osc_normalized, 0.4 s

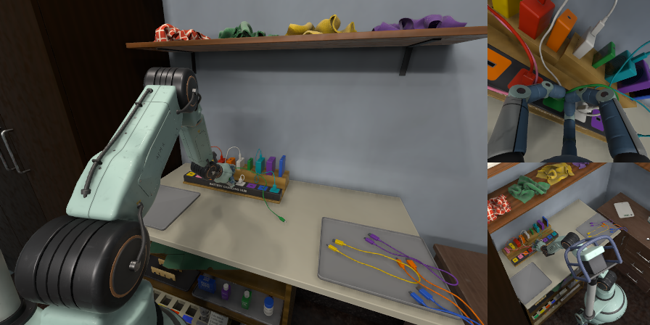R 693 118 78, 85 -3 -53, 3 -99 11, 3, tips 0 -14 134, 0 2 133, -10 7 132. Base. Camera -149 -291 551, 85 35 -40, 38 -93 0

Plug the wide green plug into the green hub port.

[-0.002, -0.002, -0.004, 0.016, 0.079, 0.014, 1.00, 0.000, 0.012, -0.009, -0.020, -0.013, -0.018, 0.020, -0.013, -0.014, 0.000, 0.000, 0.000]
